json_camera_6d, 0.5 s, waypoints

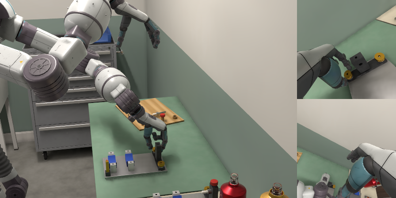R -45 -220 1550, 1 93 37, 100 -2 3, 119, tips 21 -14 152, 30 130 154, 6 130 155. L 32 212 1742, 2 93 38, -98 9 -17, 7, tips 6 -38 153, 38 -78 155, 9 -55 88. Camera 892, -2 -93 -37
{"right": {"position": [-0.045, -0.220, 1.550], "rotation": [-0.034, -0.372, 0.928, 0.999, -0.024, 0.027], "gripper": 0.119, "thumb": [0.021, -0.014, 0.152], "index": [0.030, 0.130, 0.154], "middle": [0.006, 0.130, 0.155]}, "left": {"position": [0.032, 0.212, 1.742], "rotation": [0.187, 0.370, -0.910, -0.982, 0.085, -0.167], "gripper": 0.007, "thumb": [0.006, -0.038, 0.153], "index": [0.038, -0.078, 0.155], "middle": [0.009, -0.055, 0.088]}}

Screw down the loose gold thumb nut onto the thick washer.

{"right": {"position": [-0.045, -0.220, 1.549], "rotation": [-0.033, -0.372, 0.928, 0.999, -0.024, 0.026], "gripper": 0.119, "thumb": [0.021, -0.014, 0.152], "index": [0.030, 0.130, 0.154], "middle": [0.006, 0.130, 0.155]}, "left": {"position": [0.032, 0.212, 1.742], "rotation": [0.186, 0.369, -0.910, -0.982, 0.085, -0.166], "gripper": 0.000, "thumb": [0.022, -0.046, 0.151], "index": [0.024, -0.069, 0.153], "middle": [0.009, -0.055, 0.087]}}
